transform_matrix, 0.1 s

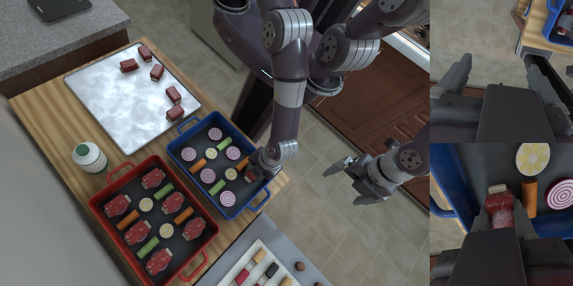R 291 257 44, 0 -1 -100, 0 -100 1, 38. L 216 446 231, 0 0 -100, 1 -100 0, 94. Base. Camera 638 256 774, -38 -21 -90, -72 67 15
right matrix: 1.000 0.002 0.004 0.291 0.002 -1.000 -0.010 0.257 0.004 0.010 -1.000 0.044; gripper: 0.038
left matrix: 1.000 0.012 -0.003 0.216 0.012 -1.000 -0.001 0.446 -0.003 0.001 -1.000 0.231; gripper: 0.094
base: 0.000 0.000 0.000

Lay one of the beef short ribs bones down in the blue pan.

right matrix: 1.000 0.003 0.005 0.291 0.003 -1.000 -0.005 0.257 0.005 0.005 -1.000 0.040; gripper: 0.035
